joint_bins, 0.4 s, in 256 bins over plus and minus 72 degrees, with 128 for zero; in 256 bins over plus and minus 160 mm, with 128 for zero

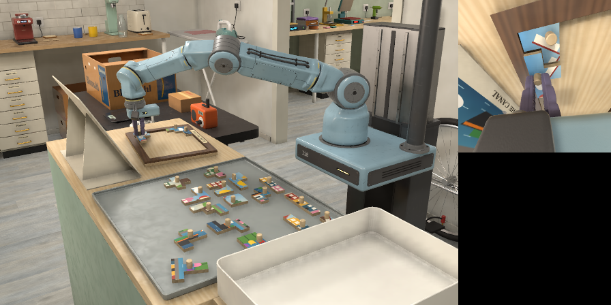R joints 24 68 -32 47 7 84 26, 635 -398 905, 0 -1 -100, -99 13 0, 11. Torso joints 541. Base. Camera 1134 1109 1417, -46 -81 -36, -86 50 -2

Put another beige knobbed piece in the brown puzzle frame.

128 129 128 128 129 127 128 0 128 128 128 128
